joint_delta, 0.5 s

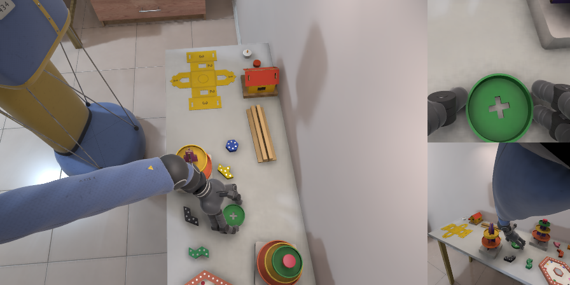R joints 97 48 -123 97 -40 -29 -137, 932 -394 26, 58 -10 -81, -5 -100 9, 71, tips 0 -46 177, 15 46 178, -15 49 178. Torso joints 703. Base. Camera 930 -605 1038, -11 40 -91, 97 24 -2

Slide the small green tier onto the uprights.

R522508510516471506510495t500502500i500499500m500496500 B500500500
